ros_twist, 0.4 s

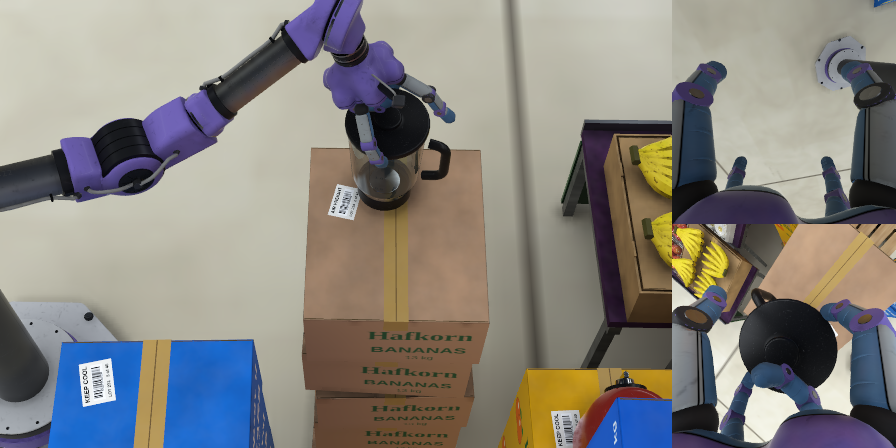R 838 -363 1168, 27 -19 -94, -77 55 -33, 64, tips 0 -110 179, 80 -1 181, 0 -26 114, -80 -1 181. L 444 406 1194, 0 0 -100, 0 -100 0, 195, tips 0 110 179, 110 0 179, 0 -110 179, -110 0 179. Camera 305 -1282 2646, 21 45 -87, 89 -45 -1

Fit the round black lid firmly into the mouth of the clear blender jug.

right_twist: {linear: {x: 0.000, y: 0.000, z: -0.002}, angular: {x: 0.00, y: 0.00, z: 0.00}}
right_gripper: {position: 0.065}
right_thumb: {thumb_x: 0.000, thumb_y: 0.000, thumb_z: 0.000}
right_index: {index_x: 0.071, index_y: -0.001, index_z: -0.004}
right_middle: {middle_x: 0.000, middle_y: 0.000, middle_z: 0.000}
right_ring: {ring_x: -0.072, ring_y: -0.002, ring_z: -0.004}
left_twist: {linear: {x: 0.000, y: 0.000, z: 0.000}, angular: {x: 0.00, y: 0.00, z: 0.00}}
left_gripper: {position: 0.195}
left_thumb: {thumb_x: 0.000, thumb_y: 0.000, thumb_z: 0.000}
left_index: {index_x: 0.000, index_y: 0.000, index_z: 0.000}
left_middle: {middle_x: 0.000, middle_y: 0.000, middle_z: 0.000}
left_ring: {ring_x: 0.000, ring_y: 0.000, ring_z: 0.000}
